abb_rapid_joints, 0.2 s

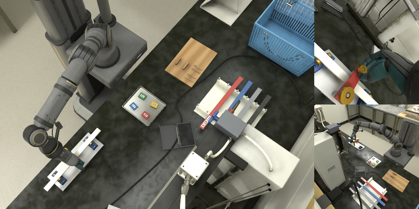R joints 51 46 -36 58 62 80 -89, 344 -463 56, 0 0 -100, 100 5 0, 23, tips 14 21 104, 20 57 105, 6 57 105. Torso joints 518. Base. Camera 726 -457 1222, -23 29 -93, 79 61 0
MoveAbsJ [50.8,46.2,-35.5,58.2,62.3,79.6,-89.5], vmax, fine, tool0;
g_MoveTo 23.2;
Set_thumb [13.6,21.1,104.4];
Set_index [19.9,56.7,105.3];
Set_middle [5.6,57.1,104.8];
Set_torso [518.2];
Set_base [0.0,0.0,0.0];

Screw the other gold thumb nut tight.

MoveAbsJ [39.7,36.7,-41.7,76.2,60.8,60.4,-72.6], vmax, fine, tool0;
g_MoveTo 5.2;
Set_thumb [14.3,34.4,100.7];
Set_index [19.1,52.4,103.4];
Set_middle [4.6,52.8,102.3];
